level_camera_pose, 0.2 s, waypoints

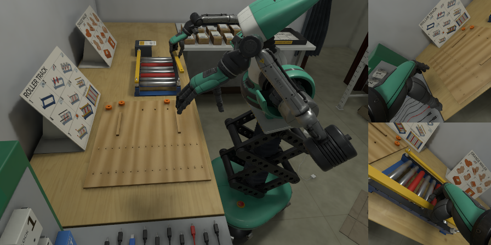R -23 576 1336, -1 100 1, -99 -1 -13, 6, tips 17 32 124, 18 61 125, 7 45 63, -10 43 56, -22 42 51. L 65 408 591, 0 100 0, 100 0 -5, 96, tips 15 12 123, 21 -106 124, 4 -106 125, -13 -107 122, -28 -104 102. Base. Camera 710, 3 62 78, 100 -4 0
R494644584499600501401499487006t500500500i500500500m500500500r500500500l500500500 L516602398500600500600500495096t500500500i500500500m500500500r500500500l500500500 B500500500

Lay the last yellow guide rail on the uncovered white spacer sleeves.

R494644584499600501401499487000t503520493i501480492m500499500
